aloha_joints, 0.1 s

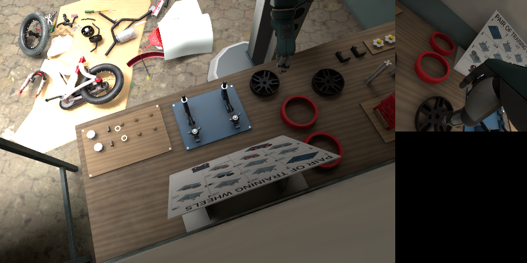R joints -73 42 132 -32 0, 174 424 151, 0 0 -100, 29 96 0, 37, tips 15 11 125, 15 83 125, 6 44 75. Torso joints 820. Base. Camera 542 806 825, -5 -35 -94, -94 33 -7
[-1.274, 0.740, 2.312, -0.555, -0.001, 0.38, 0.015, 0.011, 0.125, 0.015, 0.083, 0.125, 0.006, 0.044, 0.075, 0.820, 0.000, 0.000, 0.000]

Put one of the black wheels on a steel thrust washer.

[-1.240, 0.848, 2.264, -0.619, -0.045, 0.38, 0.015, 0.011, 0.125, 0.015, 0.083, 0.126, 0.006, 0.044, 0.075, 0.820, 0.000, 0.000, 0.000]
